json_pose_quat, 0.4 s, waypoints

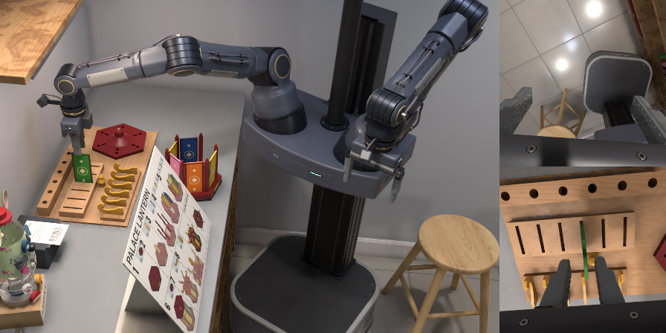R 530 -523 156, 0 1 -100, -86 -51 0, 26. L 344 284 310, 0 0 -100, 0 -100 0, 110. Base. Camera 1508 696 1292, -66 -43 -62, -58 82 5
{"right": {"position": [0.530, -0.523, 0.156], "rotation": [0.003, -0.870, 0.493, 0.002], "gripper": 0.026}, "left": {"position": [0.344, 0.284, 0.310], "rotation": [0.000, 1.000, 0.000, -0.001], "gripper": 0.110}, "base": [0.000, 0.000, 0.000]}

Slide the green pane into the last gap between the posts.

{"right": {"position": [0.531, -0.522, 0.093], "rotation": [0.001, -0.869, 0.496, 0.000]}}
